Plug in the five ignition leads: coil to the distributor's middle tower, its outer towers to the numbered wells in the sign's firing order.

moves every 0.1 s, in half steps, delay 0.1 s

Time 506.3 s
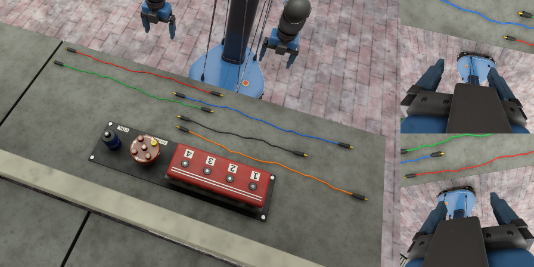C566 R466692446500600500405500530094e493657517 L575692412500600500405500530094e598657485

hold
B501499500
B504497500
B507494500
B511491500
B514488500
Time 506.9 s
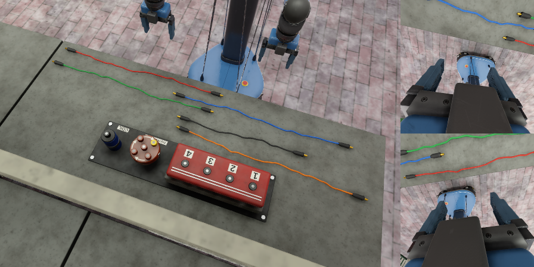C566 R464691445500600500405500530094e491657516 L573691412500600500405500530094e596657484

B518485500
B520482500
B523480500
B525478500
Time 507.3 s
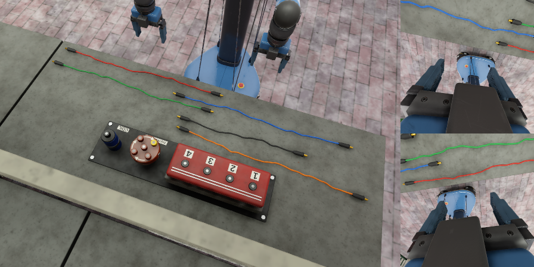C566 R456692439500600500405500530094e483657511 L565692406500600500405500530094e588657478

B528476500
B530475500
B531474500
L499500499 B532472500
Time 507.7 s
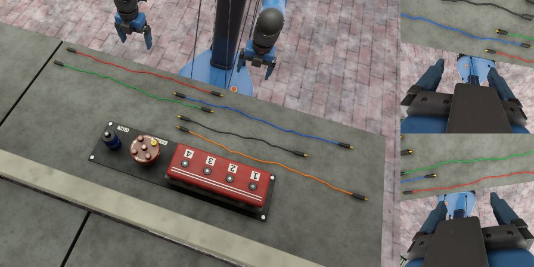C566 R442691431500600500405500530094e469657502 L551692398500600500405500530094e574657470

B534471500
B534471501
B534471500
B534471500
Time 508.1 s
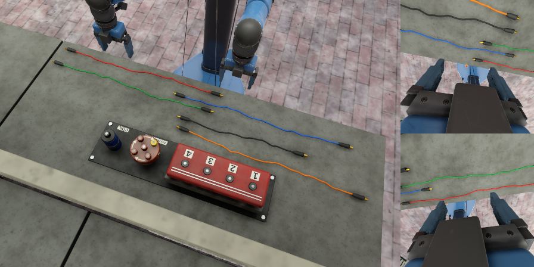C566 R425692420500600500405500530094e453657492 L534692387500600500405500530094e558657460

B533472500
B532473500
R501498501 B530474500
B529475500
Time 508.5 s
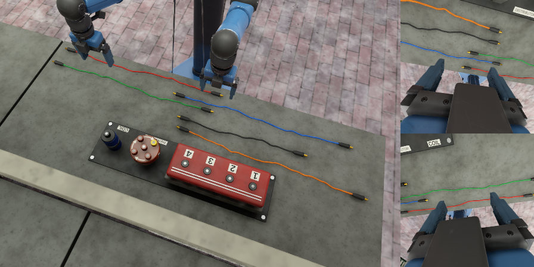C566 R408692410500600500405500530094e436657481 L517692377500600500405500530094e541657449

B527477500
B525479500
B522481500
B519484500
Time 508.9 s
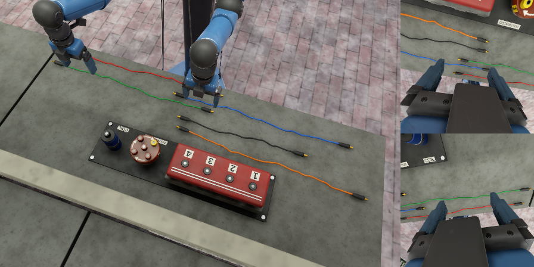C566 R395692402500600500405500530094e422657473 L504692368500600500405500530094e528657441

B516487500
B513489500
B509492500
B506495501
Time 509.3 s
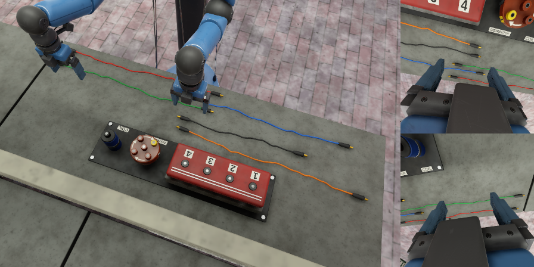C566 R386692396500600500405500530094e414657468 L495692363500600500405500530094e519657436

hold
hold
hold
R501502501 L501502501
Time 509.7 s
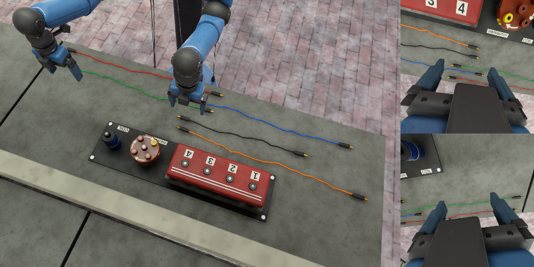C566 R385692395500600500405500530094e413657467 L494692362500600500405500530094e518657435

R500516500e500516500 L500516500e500516500
R497534500e500534500 L497534500e500534500
R499546499e500544500 L499544499e500544500
R500548500e501544501 L500548500e501544501
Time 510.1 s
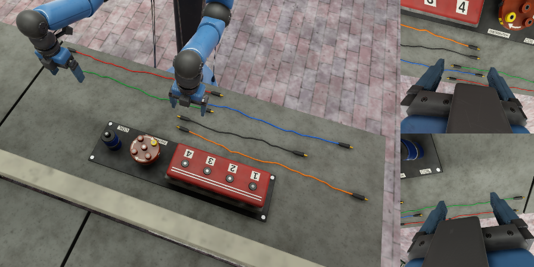C566 R385696396500600500405500530094e413660467 L494696363500600500405500530094e518661435

R501544501e501542501 L501546501e501542501
R501534501e499540499 L501534501e499540499
R501518501e499528496 L500518500e499528496
R500504500 L500504500
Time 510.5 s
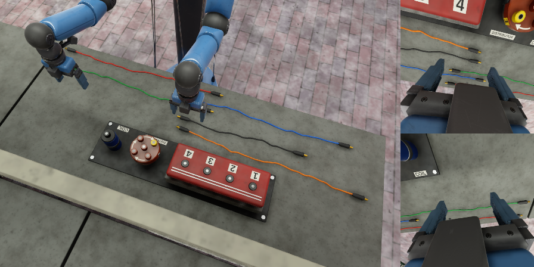C566 R385706395500600500405500530094e413670467 L494706362500600500405500530094e518670435

hold
hold
hold
R501500501500500500460 L501500501500500500460
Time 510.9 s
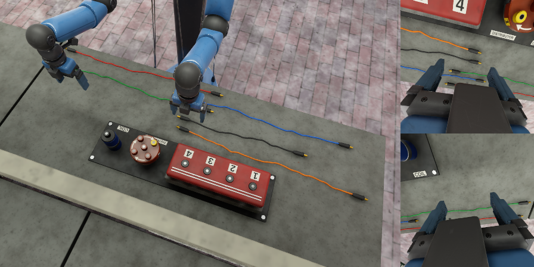C566 R385706395500600500405500530094e413671467 L494706362500600500405500530094e518672435

R498502504501498501460 L501502501500504500460
R492504509501494501460 L501504504500508497460
R486506518503488503500 L504506510499512493500
R479510524504482507500 L505510514499518490460
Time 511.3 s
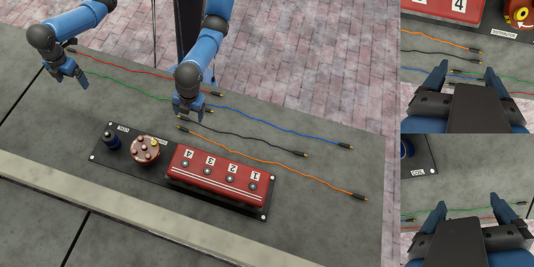C566 R384707397499600501404499527090e413671467 L495707363502600500406501534072e518672435

R473514532507476510460 L505512520499526490472
R468516539507472510472 L507514523501530489500
R466516543508470509500 L509516525501532486500
R468516545509468510500 L509518525501532486500
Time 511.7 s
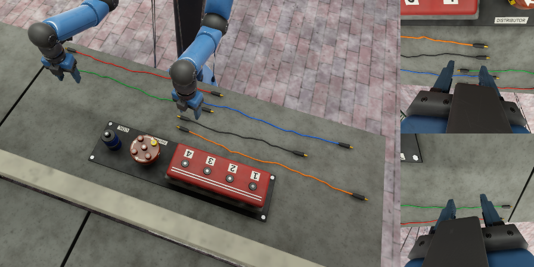C566 R378710404492600504401491508054e413673472 L496710367510599499415509552047e518674439

R468518545511468512500 L509518525501532486500
R466516543512470511500 L509516525502532485500
R469516544514470509500 L509516525502532485500
R469518544515470511500 L509518525505532485500
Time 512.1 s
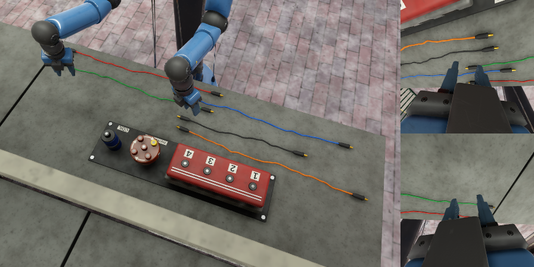C566 R372713413484598509402485486040e414676478 L498713372519598496430517570037e518676445

R471518545515470511500 L508518527507532483500
R472514544516472509500 L508516527507530483500
R474514542518472508500 L507516526507530483500
R474516542518472508500 L507516526508530482500
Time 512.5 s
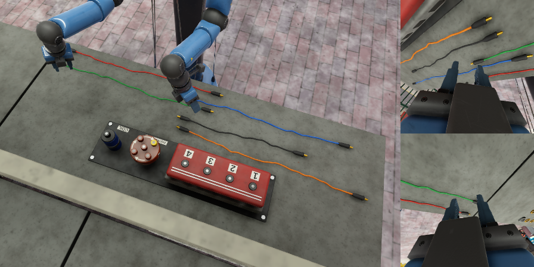C566 R364717424473595517411481459040e416677483 L500717378531595494454521586037e519677451

R474516542519474510500 L508516527510528481500
R475516541521474508500 L507518526510528481500
R477520540521472508500 L507520526511528482500
R477522540519472510500 L507520523511528482500
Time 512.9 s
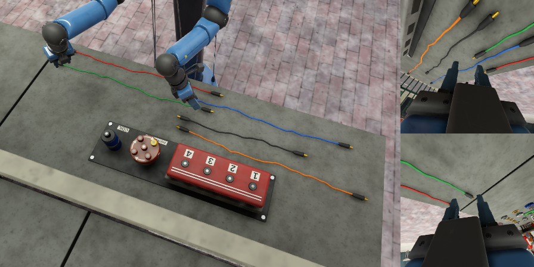C566 R359721432464590523421484441040e418679488 L501721384542590492475520595037e519678455

R477522540519472510500 L507522523508530482500
R477524540518472508500 L507524526508530482500
R477528537516472509500 L506526524511528482500
R477530534516472509500 L504530523511528482500
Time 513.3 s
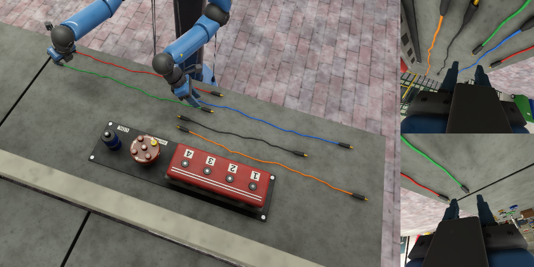C566 R353727442451583527439490421040e421680495 L503727390553584487503514599037e521679460

R478530533515472508500 L504530523509528484500
R480530531514472506500 L506530522509528484500
R482528527512476508500 L505528517508524485500
R486522520509480508500 L502524514506520489500
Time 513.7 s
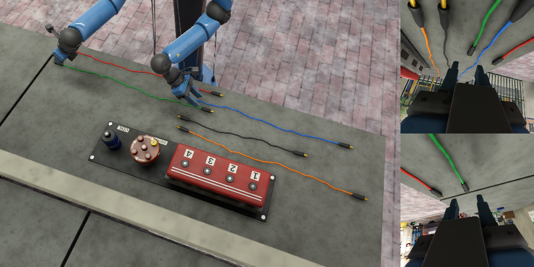C566 R348734449441577525458497409040e425680501 L504734394561577481525504597037e523680464

R491516514505488503500 L501518510505514493500
R494510508504492502500 L501510507502508496500
L500504503
hold
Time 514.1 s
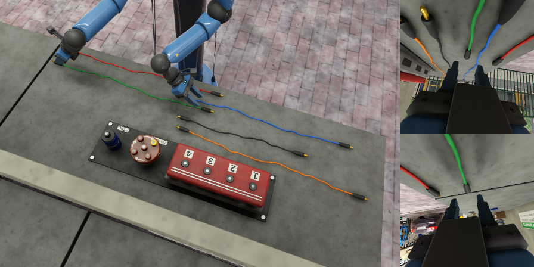C566 R346737452437574523466500406040e427680504 L505737396563574477534500594037e524680465

hold
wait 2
R494504503 L506506497500500500497
R486512505 L513512494501500499497
R475524509 L523522490
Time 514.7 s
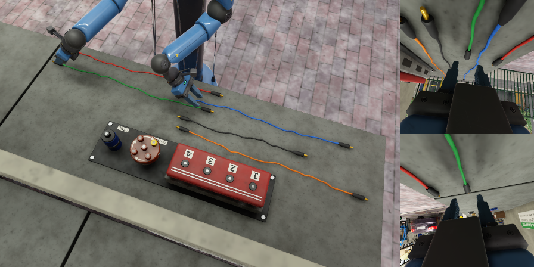C566 R346737452437574523466500406040e427680504 L505738396563574477534500594037e524680465

R467532511 L531532486500498500500
R465540512 L533540486
R471540510 L528542489
R480532507 L520532493
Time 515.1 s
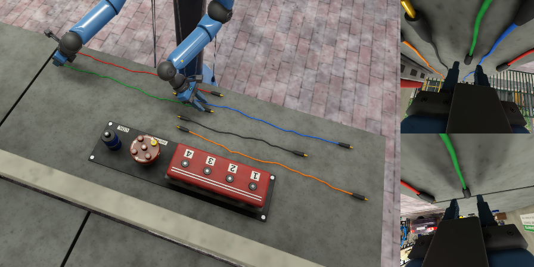C566 R340743454437574523466500406040e425680501 L510743394563574478533499594034e524680465

R488518505 L513518496
R496508501 L506508500
hold
R501500501
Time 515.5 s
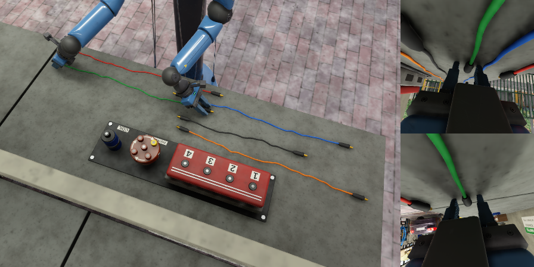C566 R336749455437574523466500406040e423680499 L514749392563574478533500594034e524680464

R501498501500500500460 L500500500500500500466
R500500500
hold
hold
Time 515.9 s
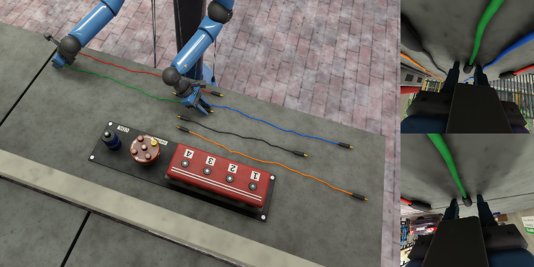C566 R336749456437574523466500406040e423680499 L514749392563574478533500594033e524680464

hold
L500500500
hold
hold
R504490499497502497500 L500492500500500503500
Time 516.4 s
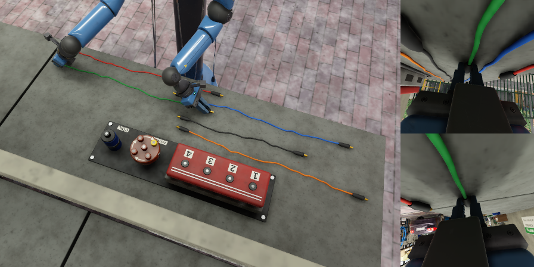C566 R336749455437574523466500406016e423680499 L514749392563574478533500594016e524680464

R509478498495504497500 L500484500498498504500
R516462497492506494500 L503470500497494508500
R525448491488510489500 L504456499497492511500
R533442489482516486500 L506450500496488517500
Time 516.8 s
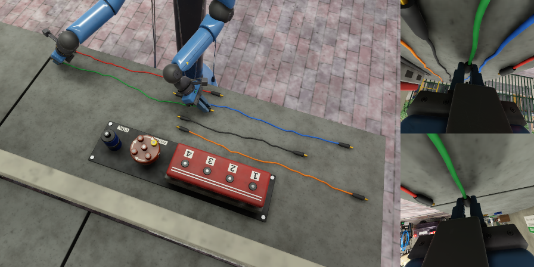C566 R339743455441578521463496407016e424680501 L514744392560577479530503595016e526680466

R539442487480520483500 L506448497495484521500
R540444485478522482500 L506450497495480521500
R540448485478524482500 L506452497496480522500
R540448485478524482500 L504454496494480524500
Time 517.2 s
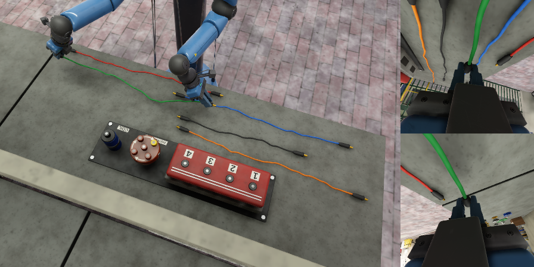C566 R348730451454587516448488415016e426680503 L516733392550585483517510598016e528680469

R542448484478524482500 L504454496494480524500
R546448483478522482500 L506454497494480524500
R551448479478522482500 L506456497494480524500
R558450475477524480500 L506456495496480522500
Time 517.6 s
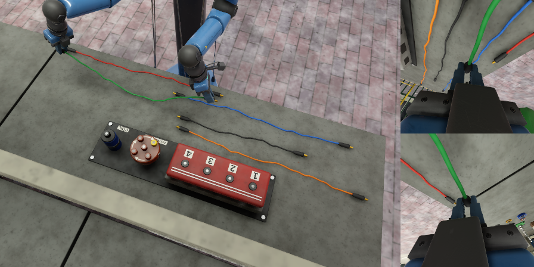C566 R358719447468595507432482429016e426680503 L517723391535592485499516599016e529680471

R565454471476524482500 L506458495496480522500
R575456467476522482500 L506460492494480524500
R583458463477520480500 L509460492493480525500
R590462460478520482500 L509460492492480524500
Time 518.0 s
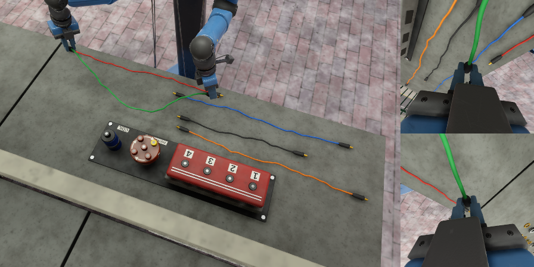C566 R373708441481598493419481445016e427680505 L518714389520597486481518597016e529680470

R594466458480520483500 L510464491493480522500
R596472457478518485500 L511466488494482524500
R596476454480514486500 L509466486493482525500
R596478451482514486500 L511468485493482525500
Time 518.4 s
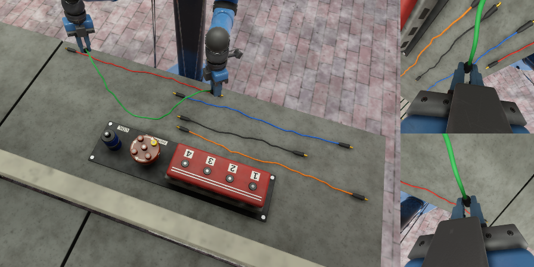C566 R394701431490597480410483460016e429680508 L520706387504598483463517591016e529680469

R597480453482514486500 L511470485493482525500
R597480453480514486500 L512470484490482525500
R596480454480514486500 L515472484490482525500
R596478454482514486500 L515474484492484524500
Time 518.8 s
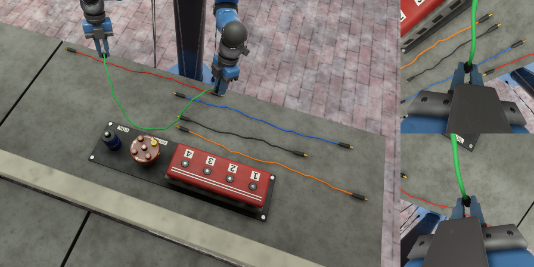C566 R415696421497594467405487472016e428680509 L523699383487596476448514584016e530680468

R597478453482514486500 L514474482492484524500
R597480453481514488500 L512474481490482525500
R596480451481514488500 L513476478490482525500
R595480450481512488500 L510478472490484525500
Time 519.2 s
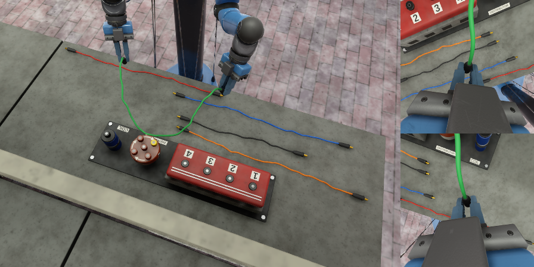C566 R436692411501589455402493484016e427680506 L526693379473591467435508575016e530680467

R591482443481512488500 L506482462490484525500
R579490429479512489500 L500492443487486525500
R564498416481510490500 L494502427486488523500
R544510402482506495500 L488512417488490516500
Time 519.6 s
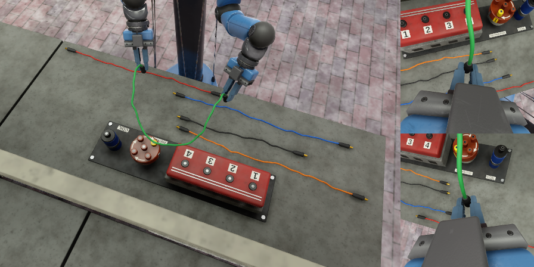C566 R453689400503583444400499493016e429680498 L527690371462582458427502568016e532680464

R524518395483504499500 L481520413488494511500
R512524393484502501500 L475524412487498509500
R506524396484502501500 L476526417487498506500
R503526395484502501500 L476528419488498505500
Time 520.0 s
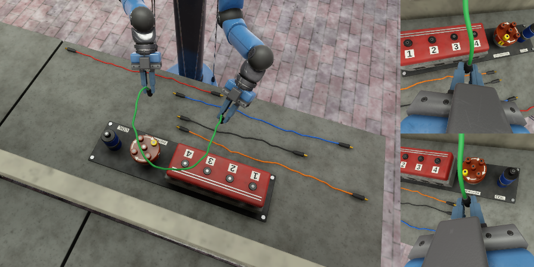C566 R460693375503575434400500497016e433678486 L522695350456573448423499564016e533679456

R501526397487502501500 L476530419491500505500
R500528398489502502500 L477532421493500504500
R497532401489500502500 L477536424493498504500
R494534403492500500500 L478538428494498503500
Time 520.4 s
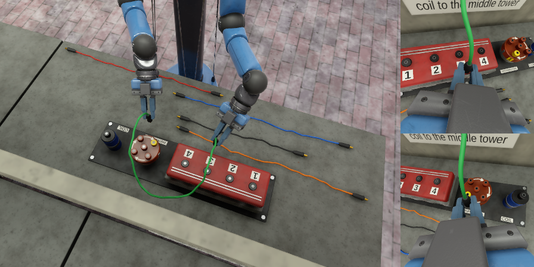C566 R460699352501569427400500498016e437674472 L517702332453568443423500564016e534676445

R491536409494500500500 L478540434
R489536424 L482536447
R486534440497500500500 L484532461
R488524460 L489522475
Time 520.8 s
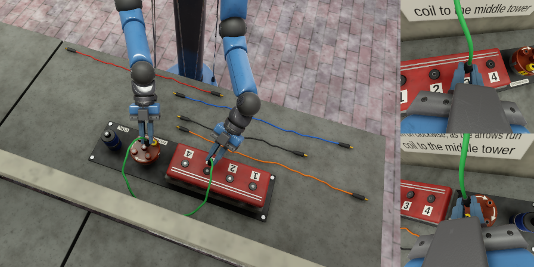C566 R459706336501567425400500498016e439667457 L513709319453566442422500563016e533672433

R490514477500500500500 L494512487501500499500
R495506491 L496504496
hold
hold
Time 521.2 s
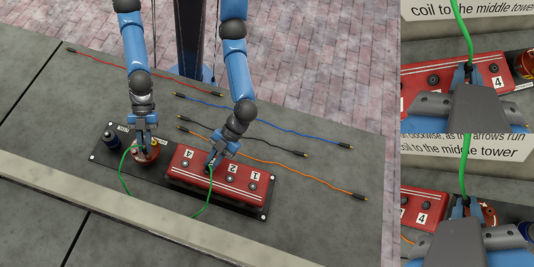C566 R457710329501566425400500498016e439663451 L512713315453567442422500563016e533670429

L501500501
R500502500 L501502501
R501514501 L500508503499500501500
R503522503 L500516506497500503500
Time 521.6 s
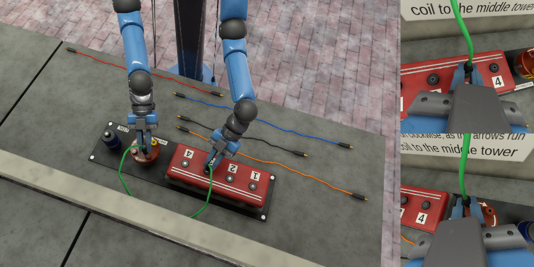C566 R457711329501566425400500498016e439663451 L512713316453567442422500563016e533670429

R503520503 L500518506499500501500
R501514501 L500514503
R500512500 L499510501501500499500
R500512500501500499500 L500510500
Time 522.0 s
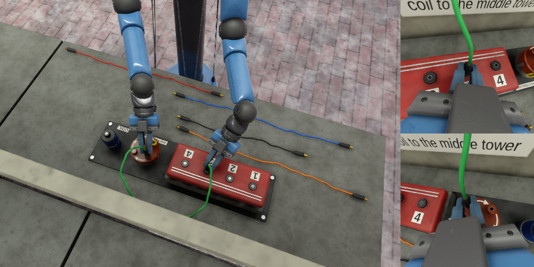C566 R457715330501566425400500498016e439662451 L512717316453566442422500563016e533670430

R500520503504500499500 L501520501503500497500
R500530506507498499500 L504530504506502497500
R500540506510498499500 L503540506509502495500
R500548506511500501500 L504550507510500493500
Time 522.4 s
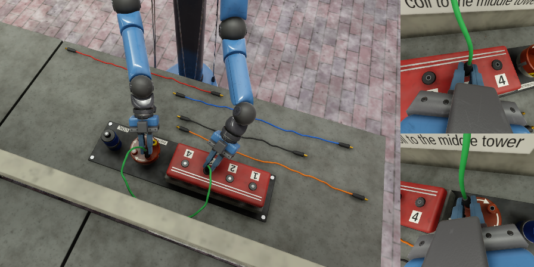C566 R457717330503567426400501498016e439661449 L512719316453566442423500563016e533670429

R500560508514500501500 L504560507513500494500
R500570508518500500500 L504568507517502492500
R500570508521500500500 L504570507519502491500
R500566508523498501500 L503570506519502491500
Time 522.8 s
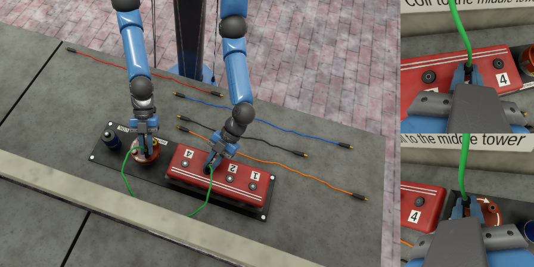C566 R457719330503567426400502498016e439658446 L512720317454567442423502563016e533668427

hold
R501560507518500502500 L503560506
R500544506513502502500 L501542504510500496500
R500526503504502502500 L501522501504500502500
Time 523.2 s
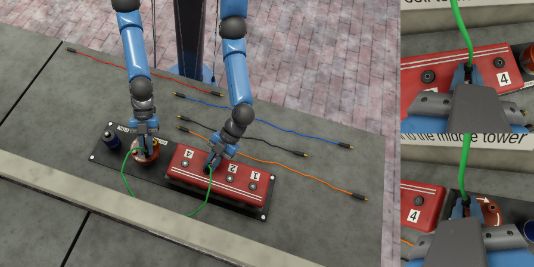C566 R457719330503568427400501497016e439658446 L512721317454569443423501564015e533668426

R500508500497502503500 L500506500497498505500
R501494499494500503500 L499492499493498507500
R501490499496500501500 L499488499
hold
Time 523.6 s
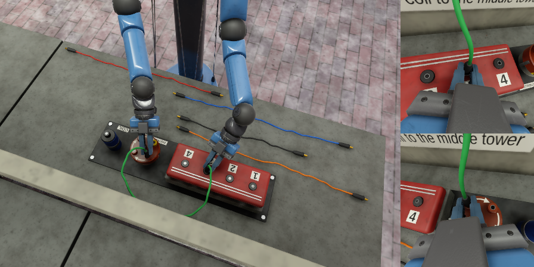C566 R457719330502566425400500498016e439662450 L512721317453566441422500563016e533671430

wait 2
R501490499
L500488500
R501492499496500498514 L500490500497500503514
R501494499497500500500 L500492500
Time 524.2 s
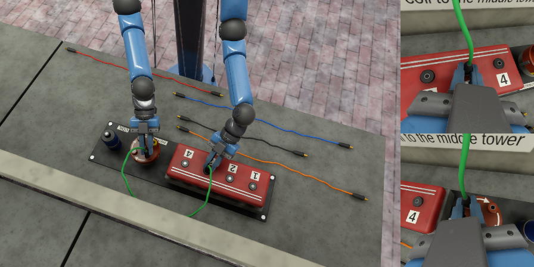C566 R457719330501566425400500498016e439662450 L512721316453566442422500563016e533670430

R501496499 L499494499
L500502503
R499504501 L501506504500500500500
hold
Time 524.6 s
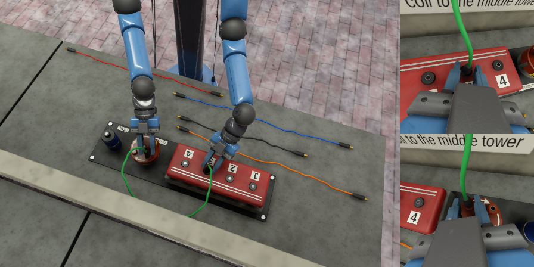C566 R457718330501566425400500498030e439662450 L512720316452565441422500563030e533670429

hold
hold
hold
hold
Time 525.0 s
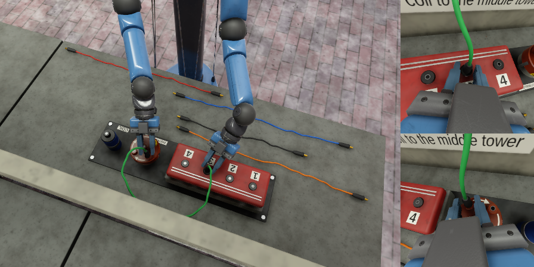C566 R457719330501566424400500498030e439662450 L512720316453565441422500563030e533670430

R500496508 L503496506
R499488520 L509490513
R501476540503498500500 L520480525500500497500
R500464557505496503500 L529470536502502496500
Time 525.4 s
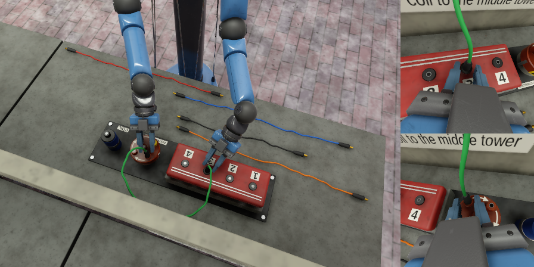C566 R457717333501566425400500498030e439664453 L513719318453566441422500563030e533671431

R499456568512490511500 L536460546503508489500
R497454572520484517500 L540454550505512479500
R493456573526482520500 L540452550507514475500
R486462574529482520510 L537456550509516474510
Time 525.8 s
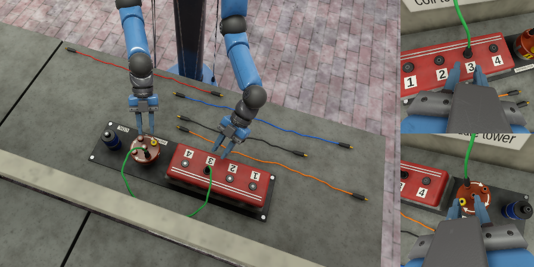C566 R457707348502574433401492489030e437670464 L521710329457572446427507568030e535674438

R472472579529482520500 L530466551510518472500
R456484585527482518500 L522476555509518471500
R441496587524484518500 L514484560509518471500
R431504588524484518500 L505492563509518471500
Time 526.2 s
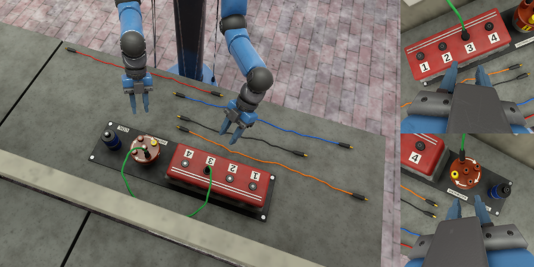C566 R450702366498586449406482473038e435673470 L528703340468583456439517577040e535675442

R427510587523486517500 L498502564509516471500
R427514584522486515500 L494508565510516472500
R426518582522486515500 L491514567510516472500
R425518584522486515500 L488518567509518471500
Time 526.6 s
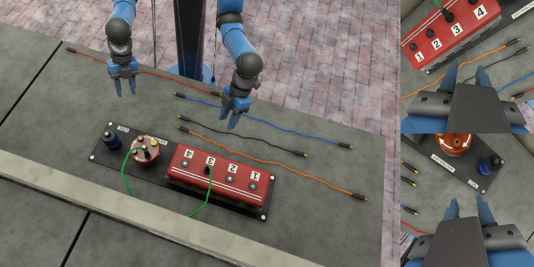C566 R436703383493592462411477460040e430677480 L528703353480591463452523584040e532677449

R425518584523486517500 L488520564509518471500
R425520584523486517500 L488520564510516472500
R425522584523486517500 L488522564509516474500
R425522584523486517500 L489524563507516472500
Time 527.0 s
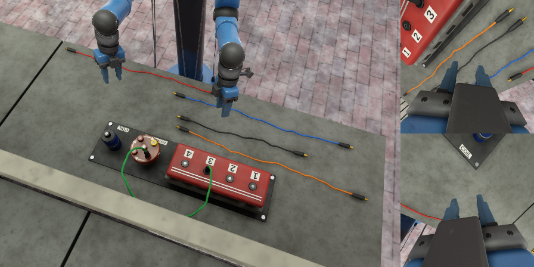C566 R418708404485596478420475445040e427679490 L525708369499596472471526592040e529680459

R425524584522486518500 L489524563509516471500
R426524582522486518500 L488524562510516472500
R426524582523484517500 L490526560509516474500
R426526582523484517500 L488528559509518474500
